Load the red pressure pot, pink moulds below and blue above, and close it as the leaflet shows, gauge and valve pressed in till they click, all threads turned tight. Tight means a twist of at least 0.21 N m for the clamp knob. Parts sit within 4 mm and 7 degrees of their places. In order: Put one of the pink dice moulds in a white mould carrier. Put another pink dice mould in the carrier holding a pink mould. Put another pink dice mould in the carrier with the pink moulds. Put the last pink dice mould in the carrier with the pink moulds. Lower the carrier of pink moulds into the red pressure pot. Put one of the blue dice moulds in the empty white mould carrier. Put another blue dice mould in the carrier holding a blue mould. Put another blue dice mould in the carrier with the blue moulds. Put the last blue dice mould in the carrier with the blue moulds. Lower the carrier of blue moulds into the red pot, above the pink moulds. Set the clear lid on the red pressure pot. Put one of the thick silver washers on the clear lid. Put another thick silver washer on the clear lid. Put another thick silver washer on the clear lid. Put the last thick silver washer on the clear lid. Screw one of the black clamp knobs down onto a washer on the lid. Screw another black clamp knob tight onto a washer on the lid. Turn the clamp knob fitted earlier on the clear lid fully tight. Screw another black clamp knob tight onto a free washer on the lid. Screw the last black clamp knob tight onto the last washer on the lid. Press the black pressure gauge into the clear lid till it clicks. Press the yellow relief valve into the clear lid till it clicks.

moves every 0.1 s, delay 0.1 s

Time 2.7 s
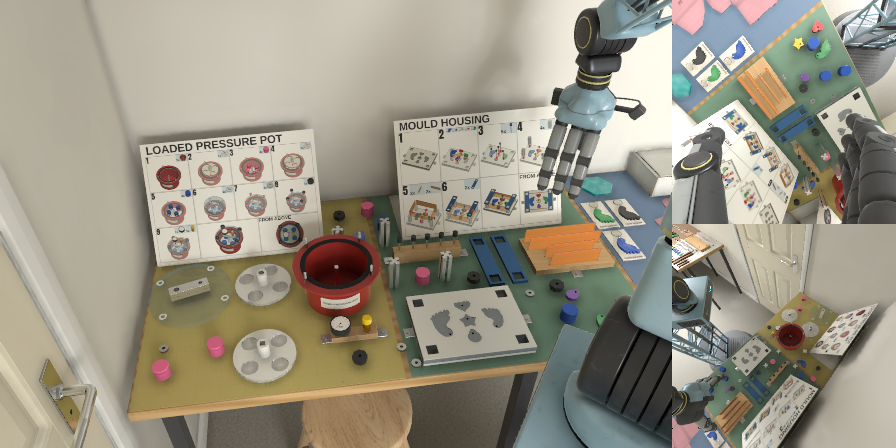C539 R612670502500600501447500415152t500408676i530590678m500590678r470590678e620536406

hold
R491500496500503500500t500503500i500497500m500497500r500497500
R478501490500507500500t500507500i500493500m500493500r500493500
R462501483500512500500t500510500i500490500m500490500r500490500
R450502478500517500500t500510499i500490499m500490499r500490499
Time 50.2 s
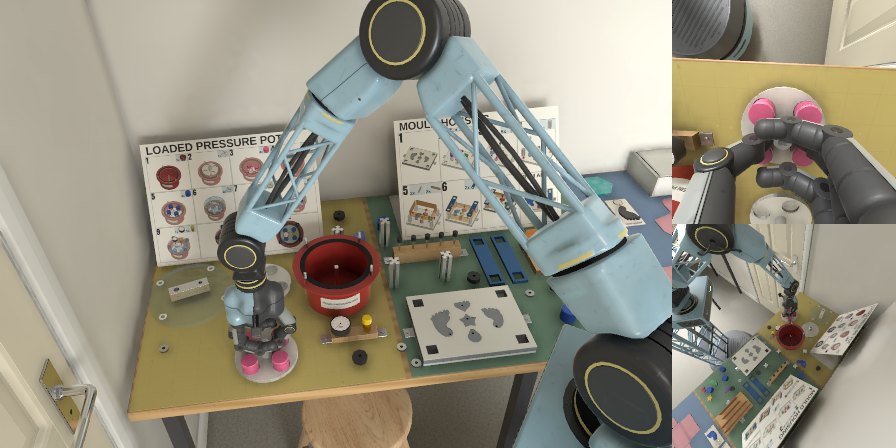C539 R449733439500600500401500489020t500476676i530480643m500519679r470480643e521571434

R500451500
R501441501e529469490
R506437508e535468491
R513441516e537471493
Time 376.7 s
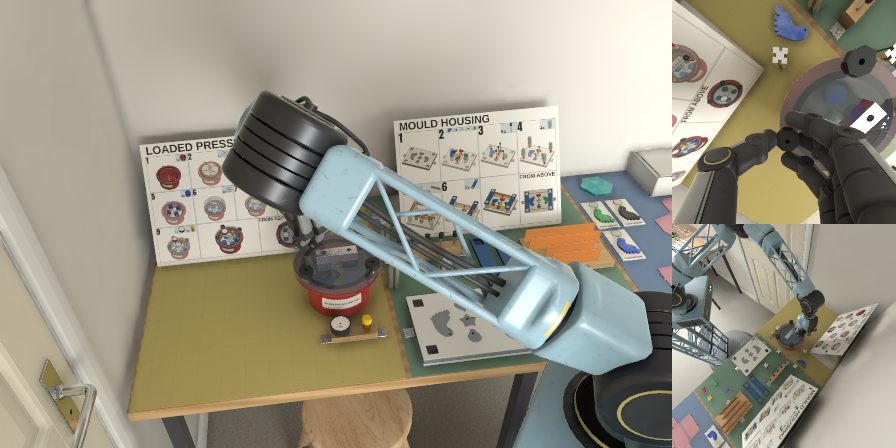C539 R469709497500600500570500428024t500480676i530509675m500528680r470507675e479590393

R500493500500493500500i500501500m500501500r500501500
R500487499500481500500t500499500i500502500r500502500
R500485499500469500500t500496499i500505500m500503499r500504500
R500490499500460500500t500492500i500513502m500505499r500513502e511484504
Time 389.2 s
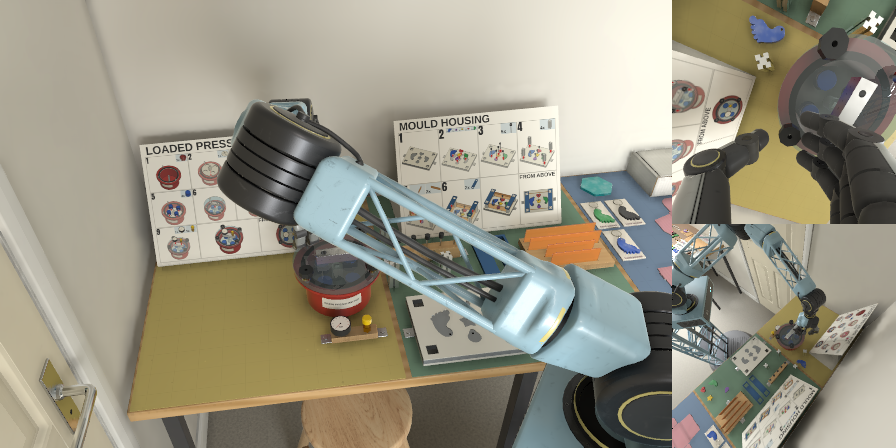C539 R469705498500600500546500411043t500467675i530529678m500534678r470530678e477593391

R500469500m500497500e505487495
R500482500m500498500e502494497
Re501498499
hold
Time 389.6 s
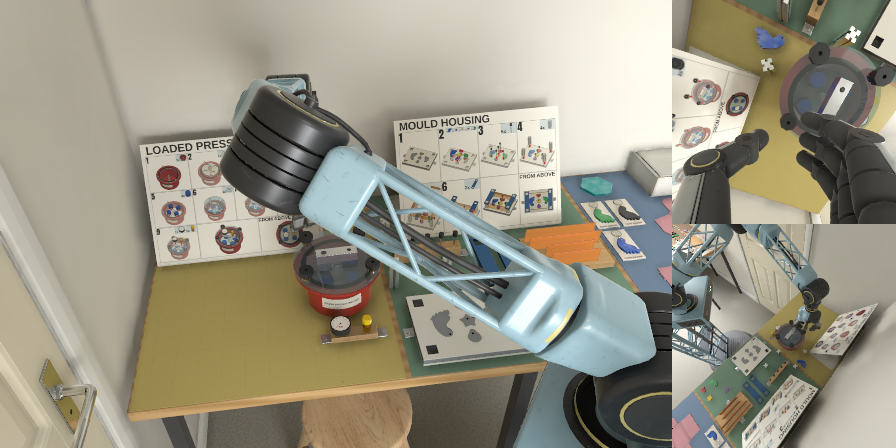C539 R469694498500600500546500411039t500467675i530530678m500530678r470530678e480587389

hold
Ri500501501r500501500
Rt500492504i500515504m500509503r500513503
Rt500472507i500544503m500528506r500545503
Rt500453504i500567494m500547503r500568495
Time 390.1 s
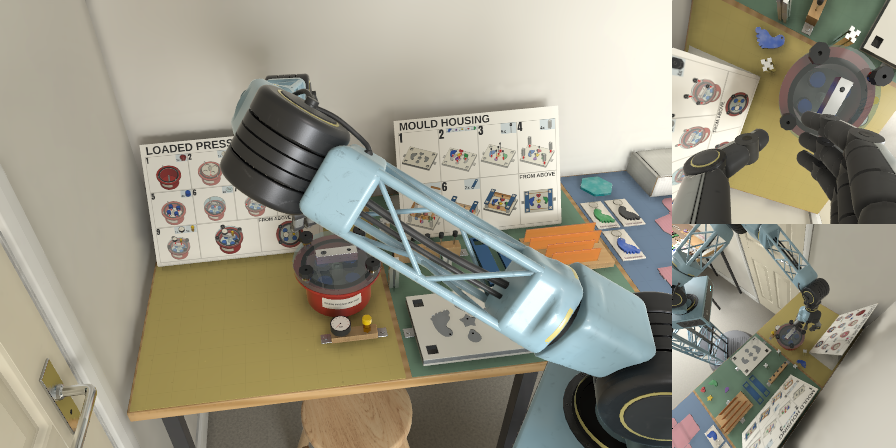C539 R469694498500600500546500411042t500466676i530533679m500532679r470532679e480587389

Rt500450497i500569482m500549497r500570483
Rt500464494i500547481m500534494r500546481
Rt500479494i500524486r500520488
Ri500513491r500515488
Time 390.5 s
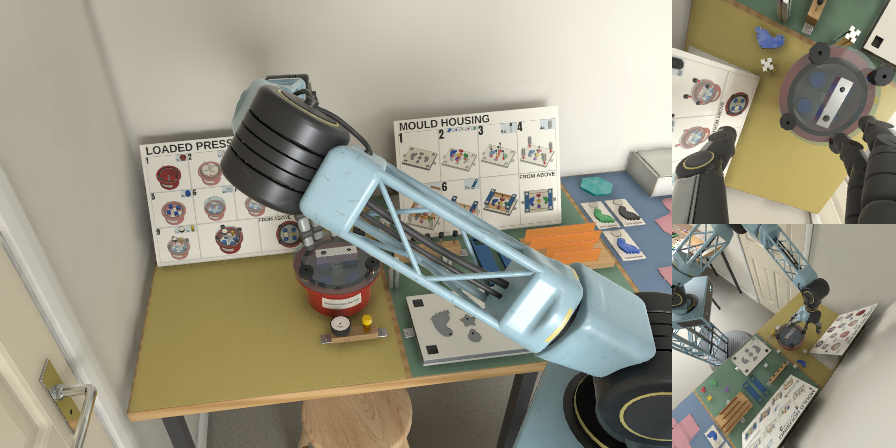C539 R469694498500600500546500411144t500417679i530609668m500584680r470609669e480587389

Ri500509493r500510492
R501499499t500499499i500507494m500499500r500509493
R503499493500497500500t500504500m500495500
R506500486500494500500t500508500m500492500
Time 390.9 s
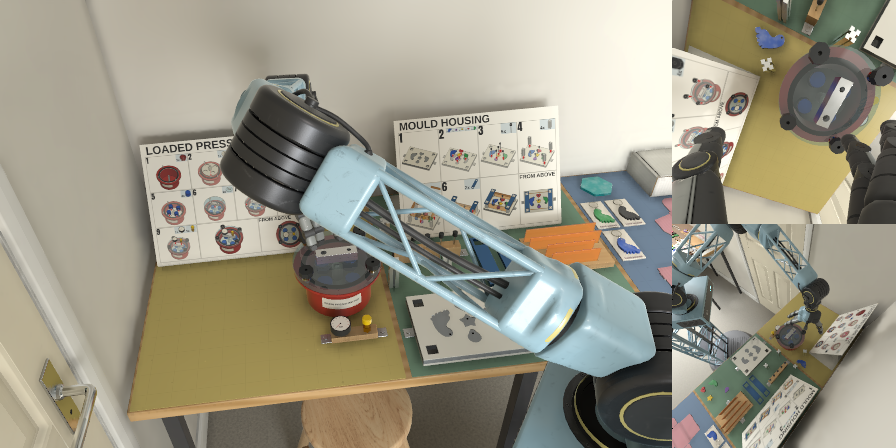C539 R469694497500600500546500411152t500408676i530623659m500590678r470623658e480587389

R509500479500491500500t500510500m500490500
R511500474499489500500t500510499m500490499
R514500469499487500500t500509499m500490499e505482478
R515500466499485500500t500507500m500490500
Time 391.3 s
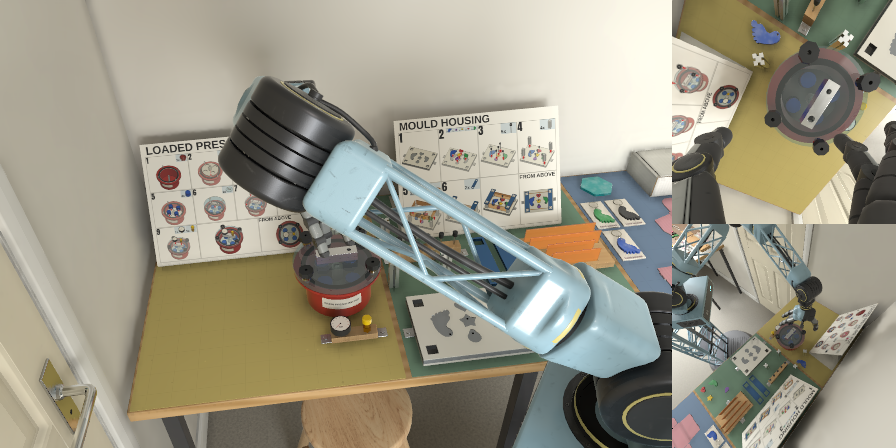C539 R473695488500600500558500419132t500420676i530624657m500576678r470625657e482579381

R516500464500485499500t500506500m500490500
R516500463500485499500t500506500m500489500
R516500463499484499500t500507500m500488500
R516501463499484499500t500508499m500488500
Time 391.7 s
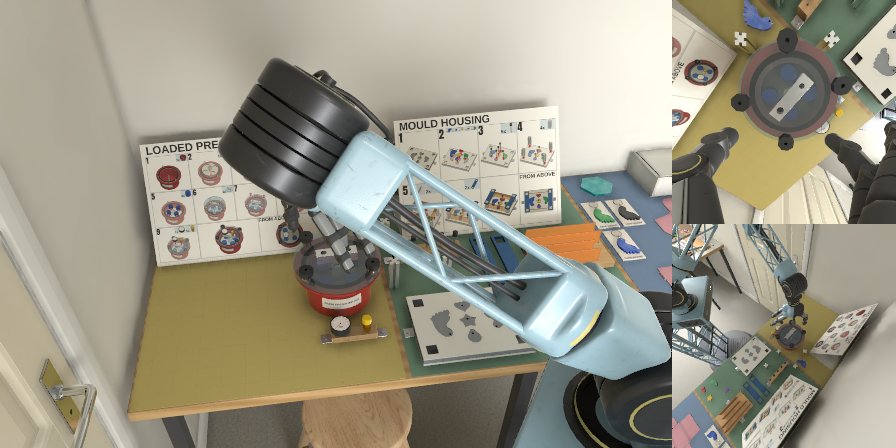C539 R480695472500600500575500434112t500428676i530624657m500563678r470625657e487569370

R516503464499484499500t500508499m500488500
R515506464499485499500t500508500m500489500e512484479
R513514468499486499500t500509500m500489500e507491484
R511522472500488499500t500509500m500489500
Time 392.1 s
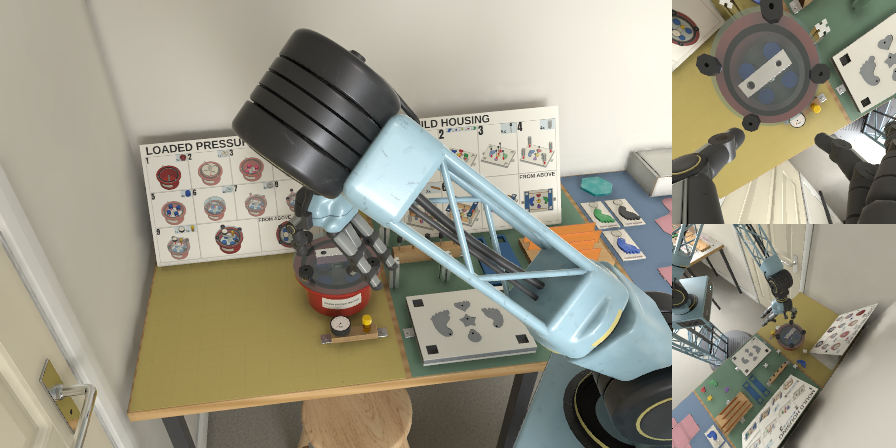C539 R485696459501600500587499451092t500436676i530624657m500551678r470625657e491562364

R508529481500492499500t500510500m500490500
R505532489499496500500t500510500m500495500
R502531496t500509500m500496500
R501527500500500500500t500510500
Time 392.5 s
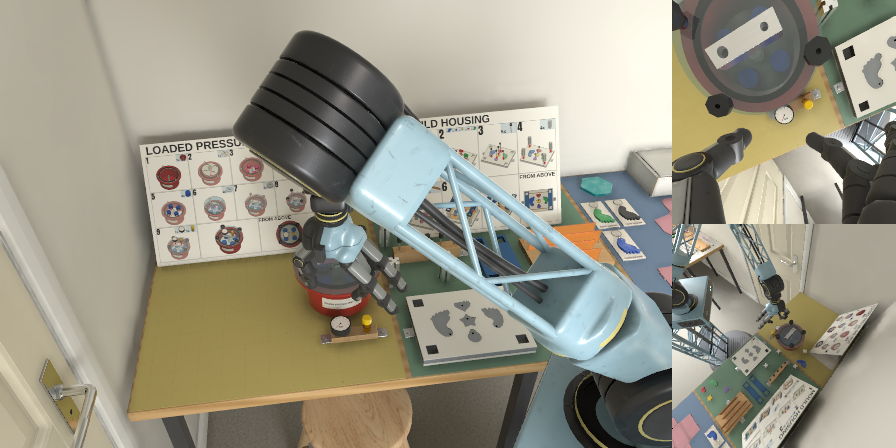C539 R489709450501600499593498462069t500447676i530624657m500539678r470625657e490564365

R500520500t500511500
R501514500t500504500i500499501m500493499r500499501
R500507500t500516497i500497503m500474493r500495504
Rt500502500i500501500m500501500r500500501
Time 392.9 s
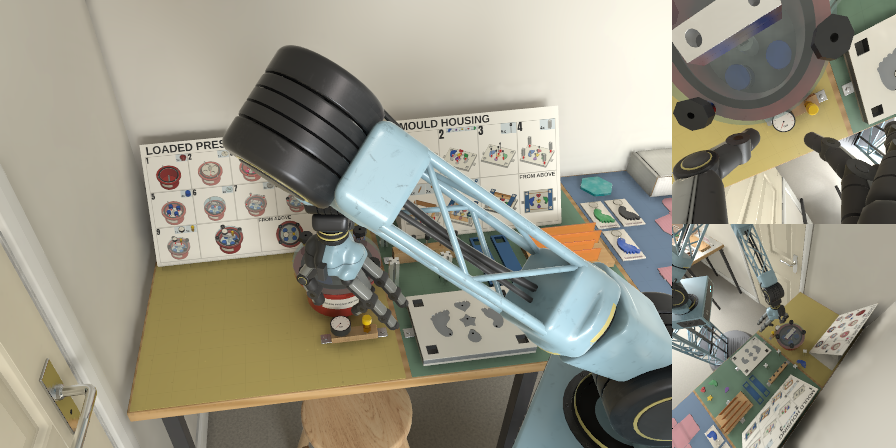C539 R489716450502600499593498462057t500456676i530624657m500537678r470625657e487567367

Rt500503500i500501500m500504501
Rt500498501m500514503
R500501500r500501499
R501510501
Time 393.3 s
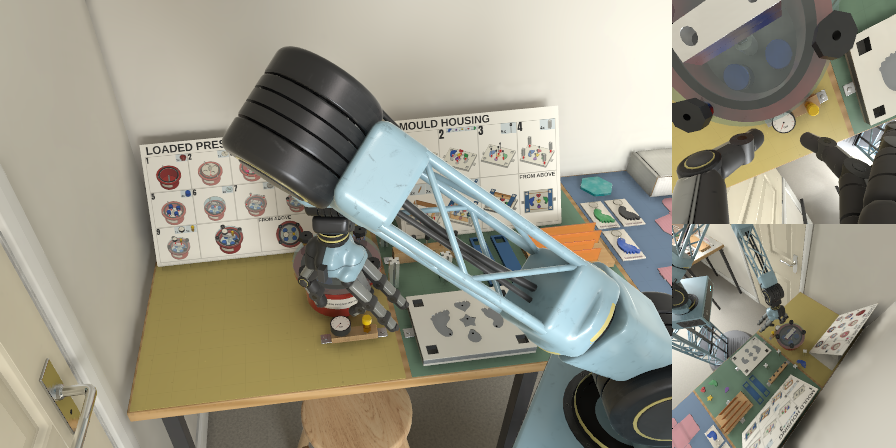C539 R489717450501600499593498462050t500461676i530624658m500535678r470624657e487568367

R501520501i500502498
R501526501i500502498e489517510
R501526500
R501523500
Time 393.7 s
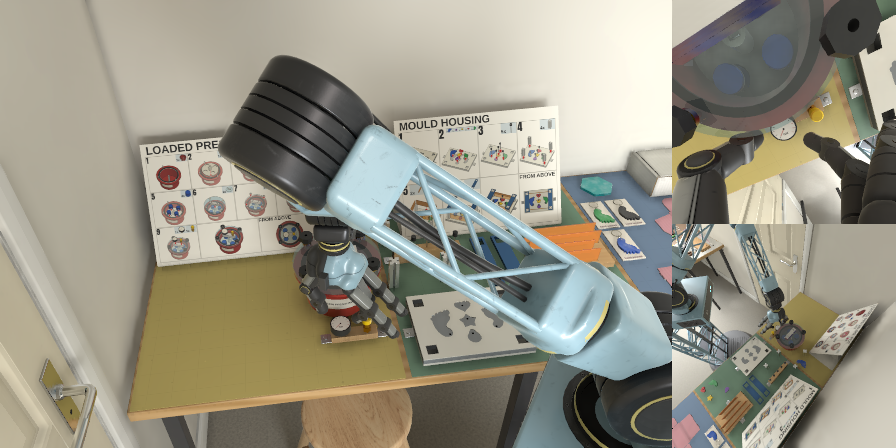C539 R489724450502600499593498462053t500460676i530623659m500537678r470625657e485572370

R500518501
R500511500i500503497
hold
hold
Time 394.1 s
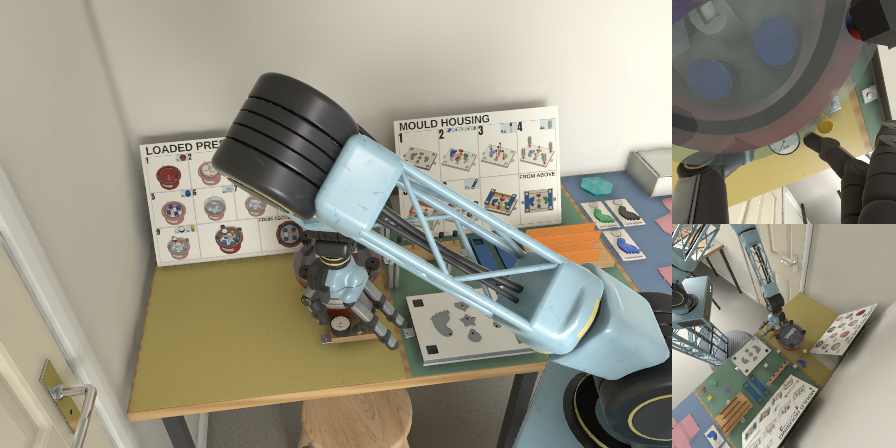C539 R489732450502600499593498462053t500460676i530623659m500537678r470625657e482577374

hold
Rt500503500i500502498m500497500
Rt500507500m500494500
Rt500510500m500490500
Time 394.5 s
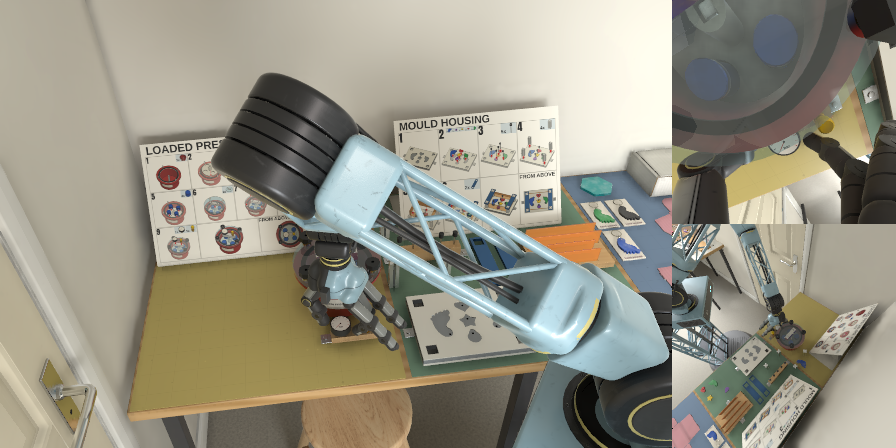C539 R489732450501600499593498462048t500463676i530622660m500534678r470625657e482577374

Rt500502500m500497500
Rt500509498i500501499m500486497r500495504
Rt500517494i500497502m500474490r500493506
Rt500524492i500494505m500465486r500492506
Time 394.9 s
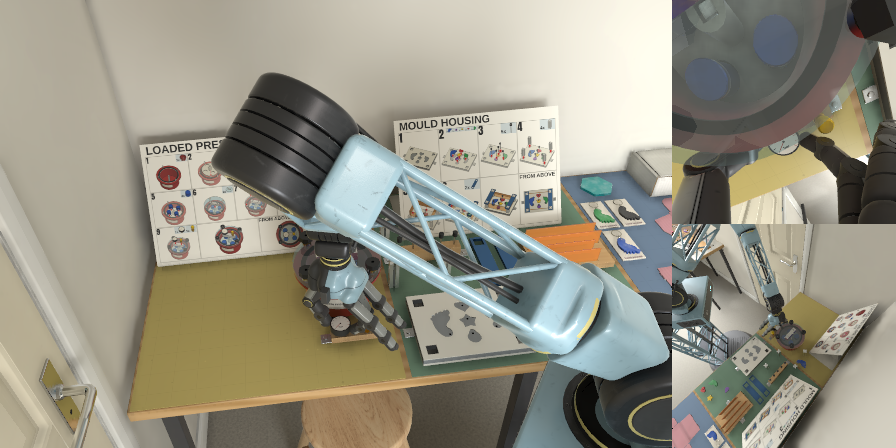C539 R489732450501600499593498462038t500467675i530619662m500529677r470621660e482577374

Ri500493506m500467486r500492506
R500495500t500524492i500495504m500466486r500492506
R500487500i500495503r500492505
R500479500i500496503r500492505
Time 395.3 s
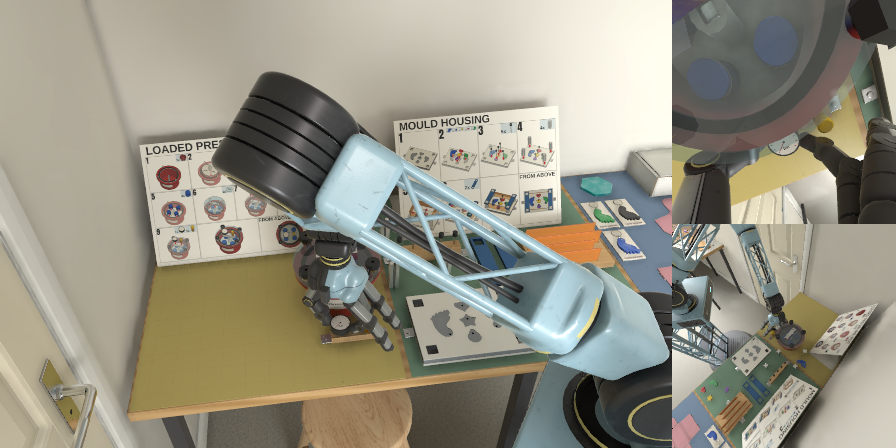C539 R489730450501600499593498462036t500468675i530611668m500528677r470611667e483575373

R500474500r500492505
R500466500r500492505
R500456500i500501499r500492504e514478479
R499447505r500492504
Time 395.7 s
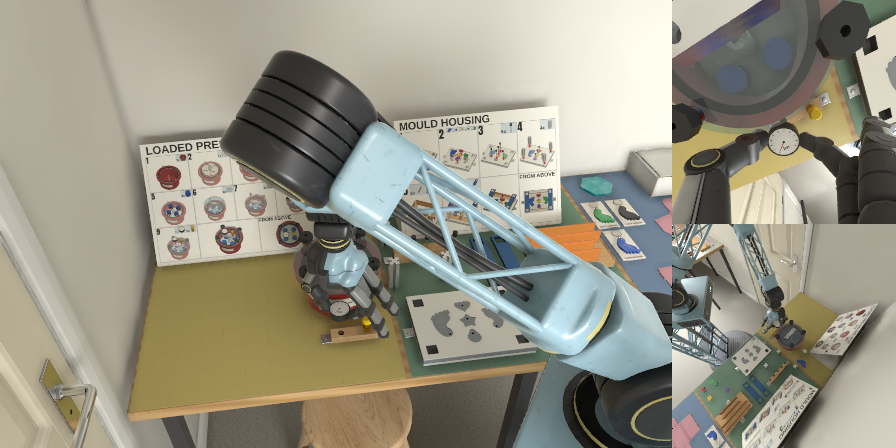C539 R489718451501600500593499462036t500468675i530608670m500528677r470603672e486569369

R496444513r500493504
R492452529500499499500
R487468545
R484483555499499499500
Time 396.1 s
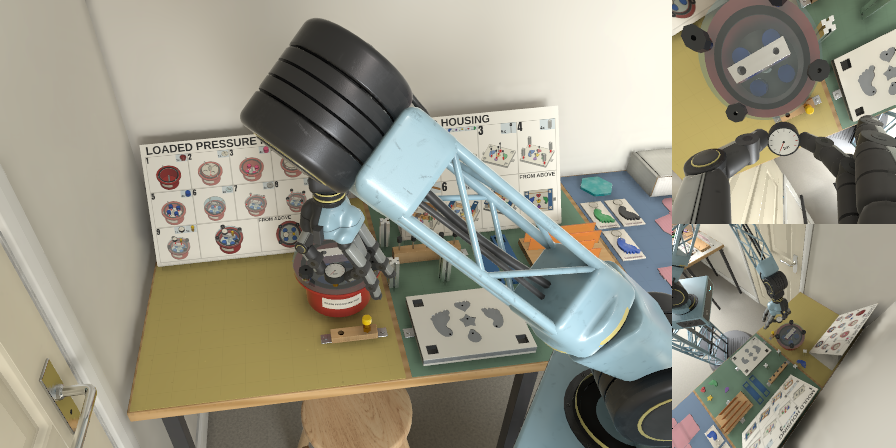C539 R486696461502600500593498463036t500468675i530604673m500528677r470595676e492562367

R484493557499499500500e487523539
R487500547
R491508531501499501500
R495509517
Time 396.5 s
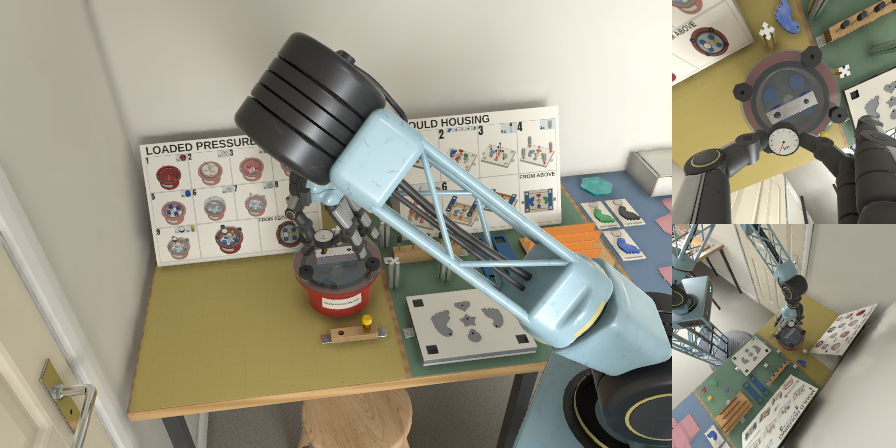C539 R481696480502600499593497464036t500468675i530603673m500528677r470595677e488571381

R498505506
hold
R500500499
hold
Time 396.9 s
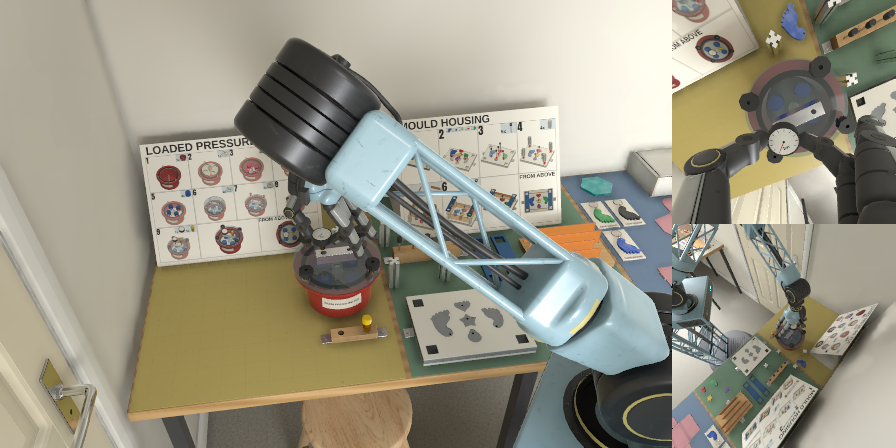C539 R480697482502600499594498465036t500468675i530603673m500528677r470595677e487571382

R501501500
R501502500
R501504500
R501505500
R501505499
